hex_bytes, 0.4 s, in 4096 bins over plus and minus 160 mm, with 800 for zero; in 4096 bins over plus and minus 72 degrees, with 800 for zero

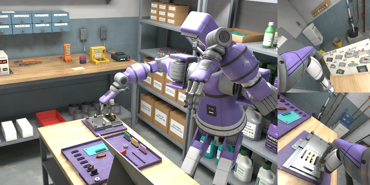R -160 773 1694, 4 100 2, -89 4 -45, 12, tips 17 27 124, 17 64 125, 6 45 63, -10 43 56. L 207 380 969, 0 100 0, 57 0 82, 96, tips 15 12 123, 21 -106 124, 4 -106 125, -13 -107 122. Base. Camera 834, 1 35 94, 100 -4 0

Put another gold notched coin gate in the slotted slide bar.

7FC7EF8327B97FC7FEFFF7EC77A8397F087C837800800800800800800800800800800800800000800800800800800800800800800800800800800800800
